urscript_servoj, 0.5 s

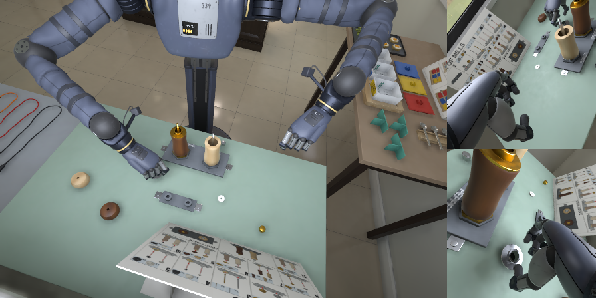R joints 57 50 -79 102 77 -44 -18, 492 -138 32, 0 0 -100, 42 91 0, 27, tips 16 18 107, 16 76 108, 6 43 74, -10 40 66, -21 39 60. L joints 116 78 -124 114 105 -45 -22, 472 298 192, 0 0 -100, -64 76 0, 25, tips 16 -19 107, 16 -75 107, 6 -43 74, -10 -41 66, -21 -39 60. Torso joints 770. Base. Camera 847 41 711, -55 8 -83, 1 100 9
servoj([0.9939, 0.8811, -1.3850, 1.7887, 1.3496, -0.7711, -0.3177]) # right
rq_move(182) # right
set_thumb([0.016, 0.018, 0.107]) # right
set_index([0.016, 0.076, 0.108]) # right
set_middle([0.006, 0.043, 0.074]) # right
set_ring([-0.010, 0.040, 0.066]) # right
set_little([-0.021, 0.039, 0.060]) # right
servoj([2.0328, 1.3594, -2.1659, 1.9886, 1.8321, -0.7858, -0.3842]) # left
rq_move(188) # left
set_thumb([0.016, -0.019, 0.107]) # left
set_index([0.016, -0.075, 0.107]) # left
set_middle([0.006, -0.043, 0.074]) # left
set_ring([-0.010, -0.041, 0.066]) # left
set_little([-0.021, -0.039, 0.060]) # left
set_torso([0.770])
set_base([0.000, 0.000, 0.0000])

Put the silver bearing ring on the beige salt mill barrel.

servoj([0.9497, 0.8572, -1.3971, 1.7371, 1.3357, -0.7259, -0.3535]) # right
rq_move(197) # right
set_thumb([0.017, 0.022, 0.106]) # right
set_index([0.016, 0.070, 0.106]) # right
set_middle([0.006, 0.043, 0.073]) # right
set_ring([-0.010, 0.040, 0.065]) # right
set_little([-0.021, 0.039, 0.059]) # right
servoj([2.0328, 1.3595, -2.1659, 1.9891, 1.8316, -0.7857, -0.3833]) # left
set_ring([-0.010, -0.040, 0.065]) # left
